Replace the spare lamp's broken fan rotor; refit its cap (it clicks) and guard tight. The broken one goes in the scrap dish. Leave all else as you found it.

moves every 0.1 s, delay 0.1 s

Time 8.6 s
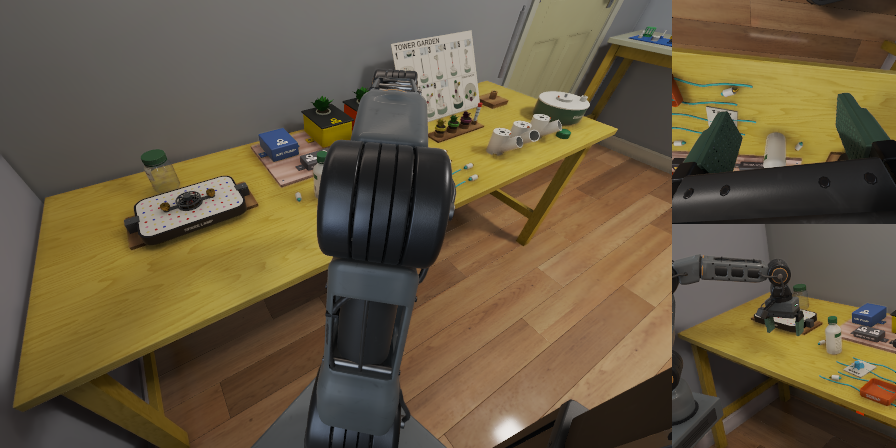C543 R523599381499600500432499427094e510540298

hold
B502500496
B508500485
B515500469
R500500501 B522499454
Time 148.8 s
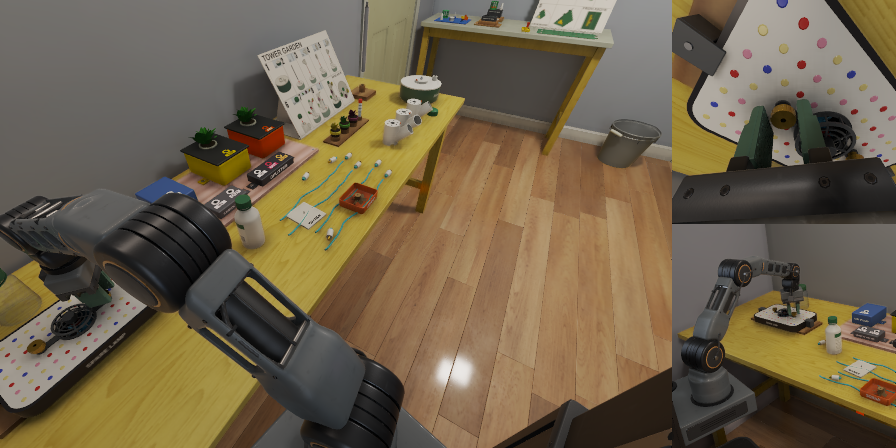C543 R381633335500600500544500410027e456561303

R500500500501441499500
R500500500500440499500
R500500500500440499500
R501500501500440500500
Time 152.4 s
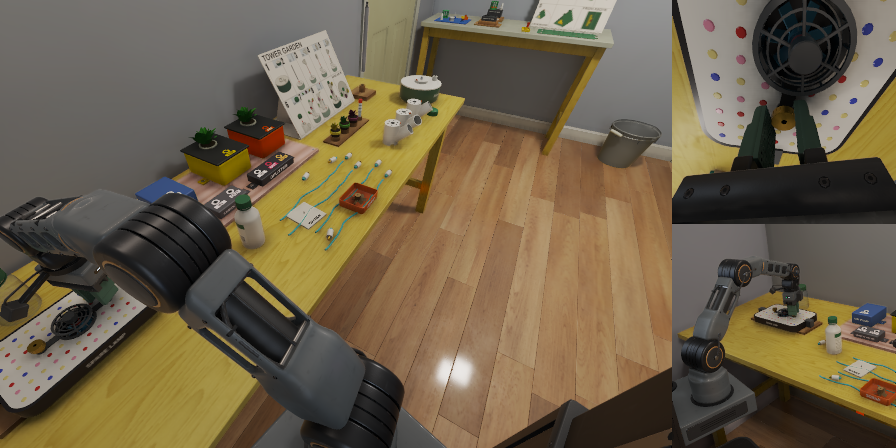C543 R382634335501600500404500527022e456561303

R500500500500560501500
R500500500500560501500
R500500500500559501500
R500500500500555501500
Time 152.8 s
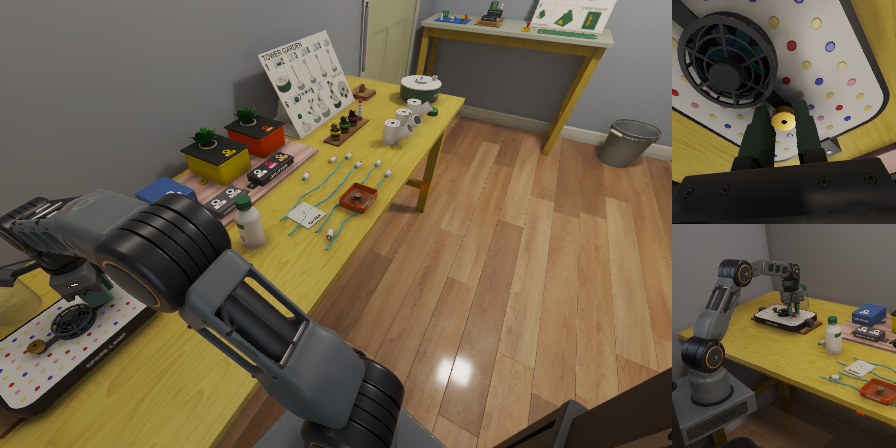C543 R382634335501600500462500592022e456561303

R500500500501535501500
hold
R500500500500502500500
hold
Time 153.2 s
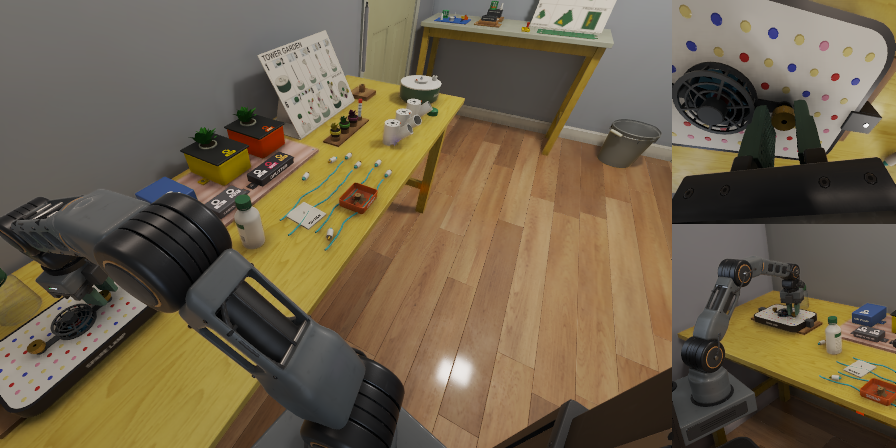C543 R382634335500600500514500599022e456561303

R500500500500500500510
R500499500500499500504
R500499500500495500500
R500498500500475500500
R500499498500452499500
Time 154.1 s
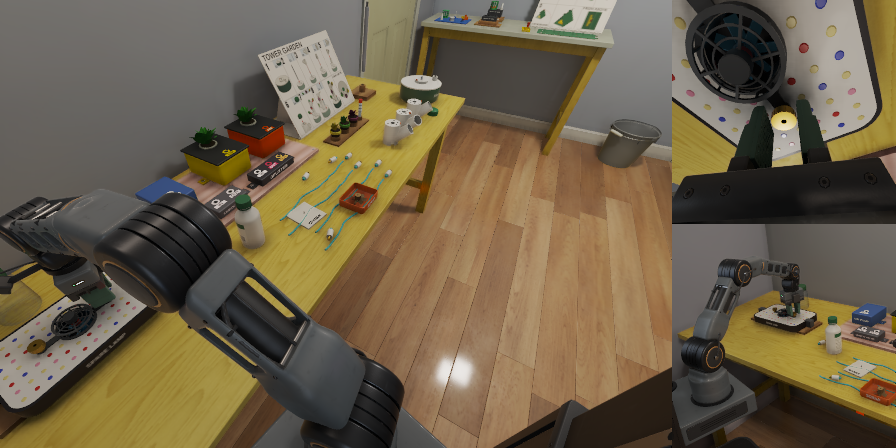C543 R382633335500600501429500571026e457560302

R499500500500440499500
R500500500500440499500
R501500500500440499500
R500500500500440499500
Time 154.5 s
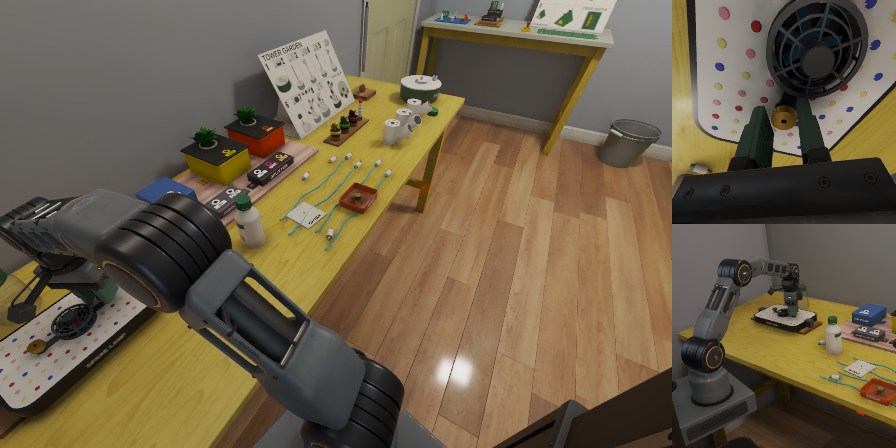C543 R382633335500600501401500488027e456560302

R501500498499440499500
R500499499499440499500
R500500500500440499500
R500500500500440500500
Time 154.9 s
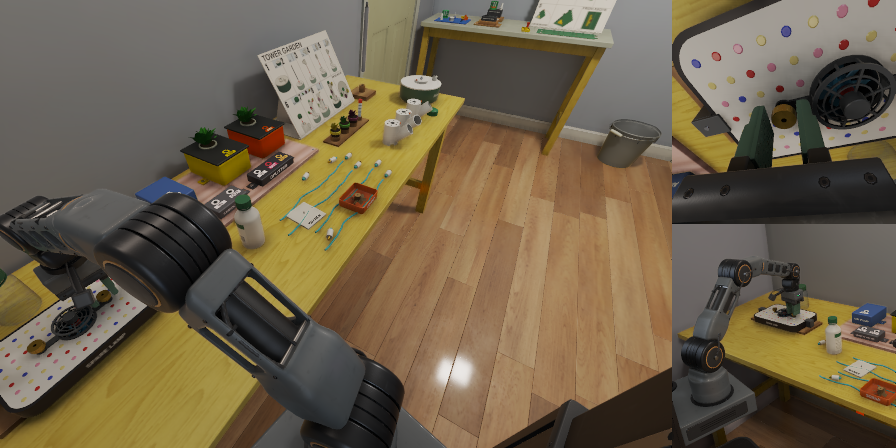C543 R382633335500600500447500415026e456561303

R500500500500439500500
R500500500500440499500
R501500499500441499500
R501500500500440500500
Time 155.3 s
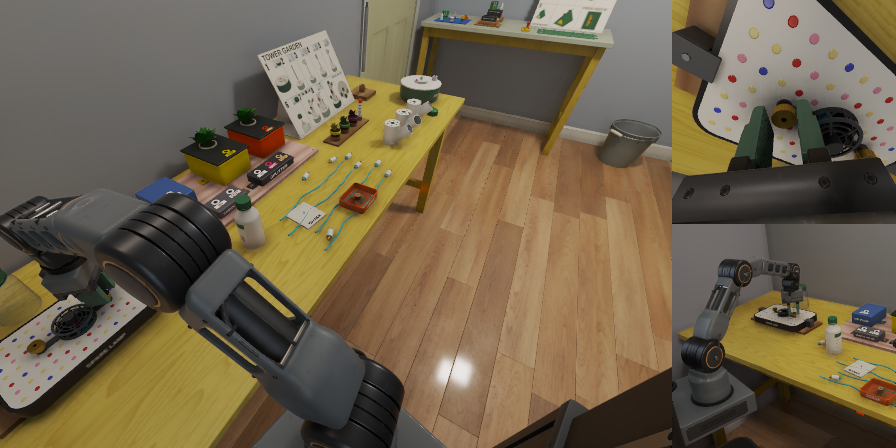C543 R381633335500600500534500406026e456561303

R501500500500440500500
R500500500501440499500
R499500500501441499500
R500500500500441499500
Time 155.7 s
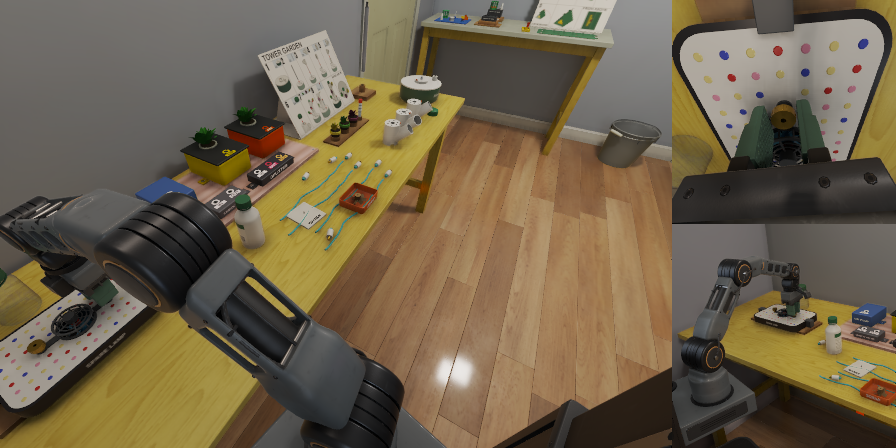C543 R382633335500600500595500468026e457560302

R500500500500440499500
R500501500500440500500
R501501498499440499500
R501500498500444499500
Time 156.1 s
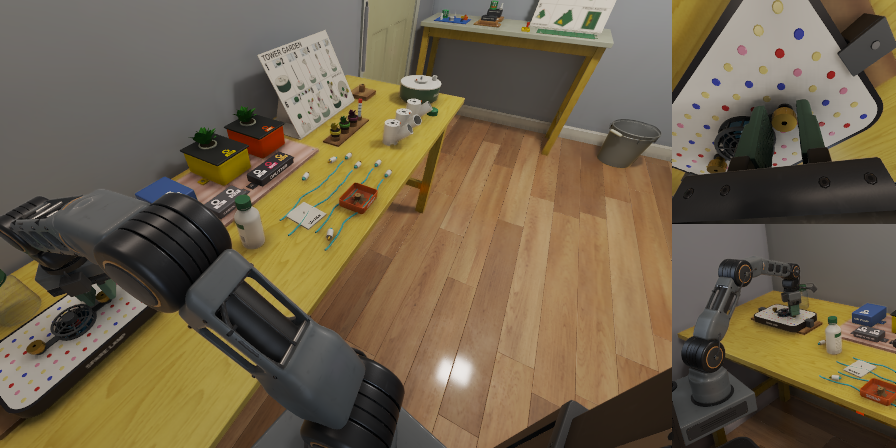C543 R382633335500600500584500554026e456561303

R500500500500465500500
R500500500500487500500
hold
hold
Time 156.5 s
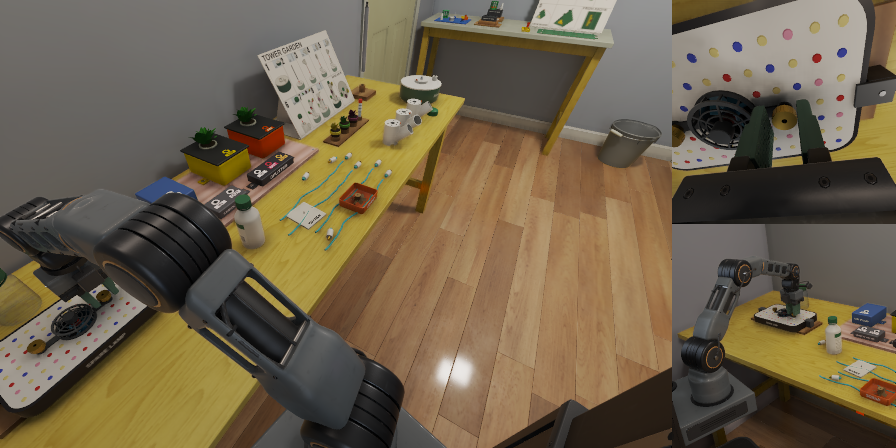C543 R382634335500600500554500584026e456561303

R500500500500501500492
R500500501500505500500
R501500501500526501500
R500500500500548501500
R500500500500558500500
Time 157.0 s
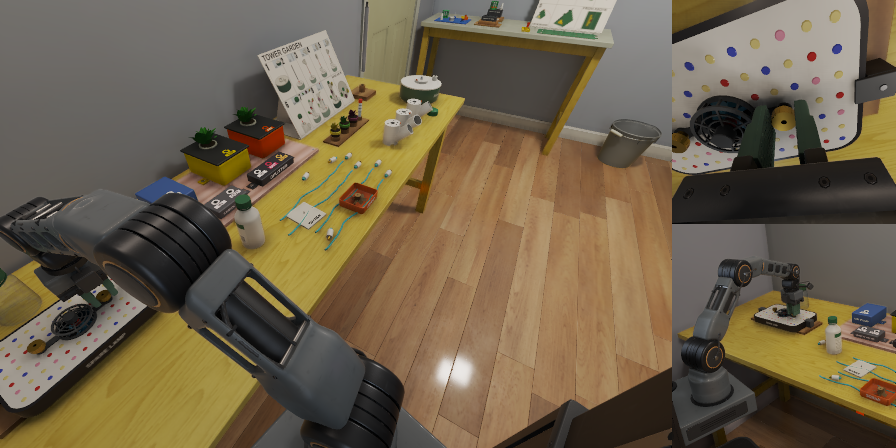C543 R382634335500600500567500574023e456561303

R500500500500559501500
R500500500500560501500
R500500500499559501500
R500500500499560501500
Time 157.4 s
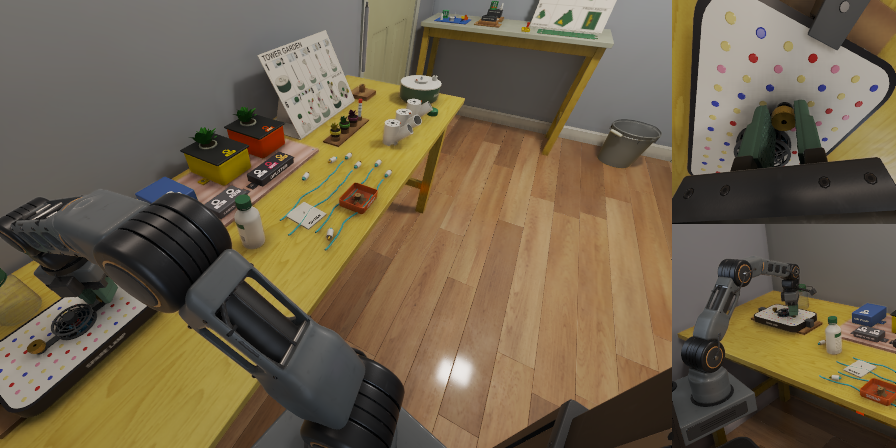C543 R382634335500600501600500496022e456561303

R500500500500559501500
R500500500500560501500
R500500500500560501500
R500500500500560500500
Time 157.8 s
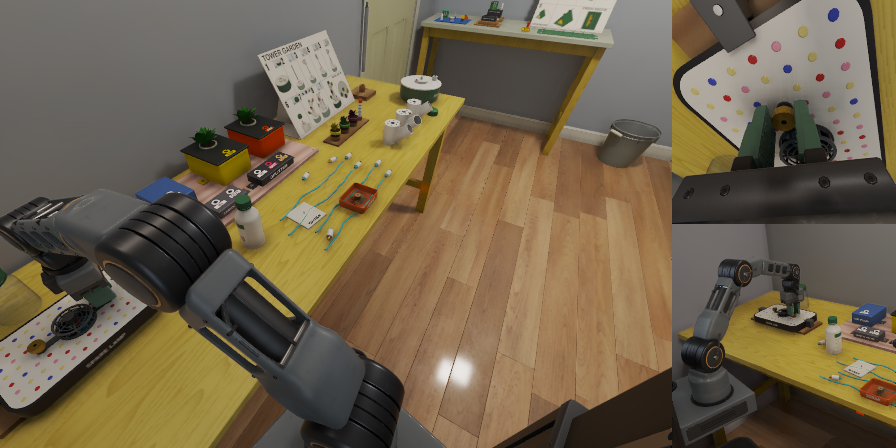C543 R382634335500600500559500419022e456561303

R500500500500560500500
R500500500500560501500
R500500500500560501500
R500500500500560500500
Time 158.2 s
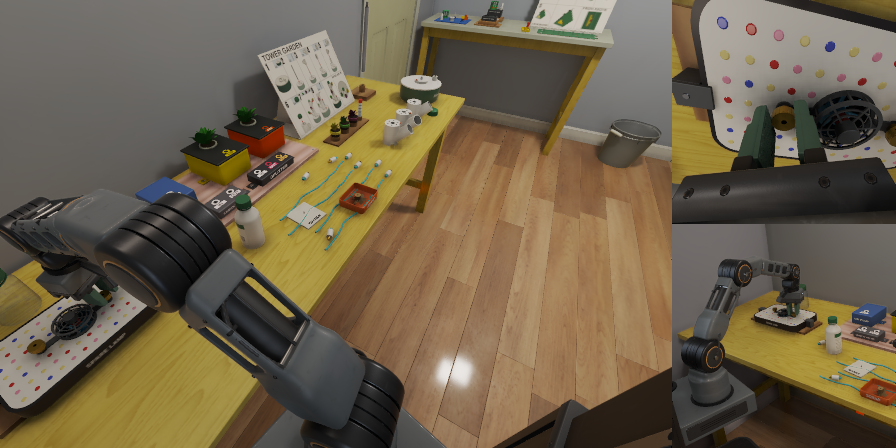C543 R382634335500600500473500404022e456561303

R500500500500560500500
R500500500500560501500
R500500500500559501500
R500500500500560501500
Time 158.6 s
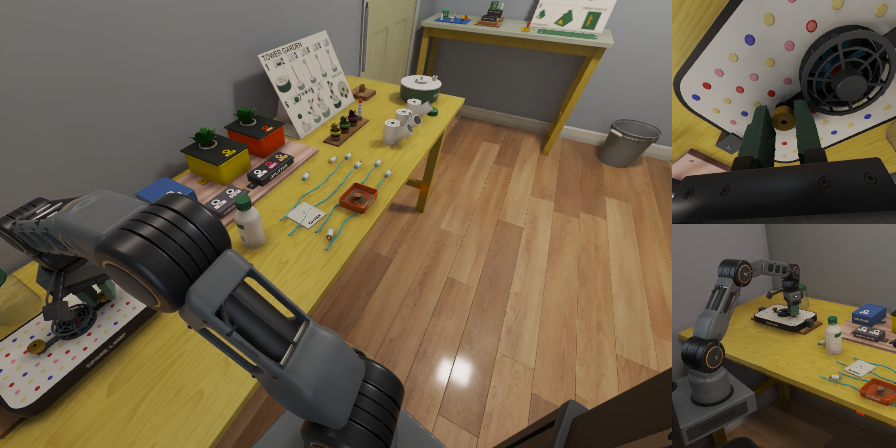C543 R382634335500600500408500461022e456561303

R500500500500495500500
hold
hold
hold
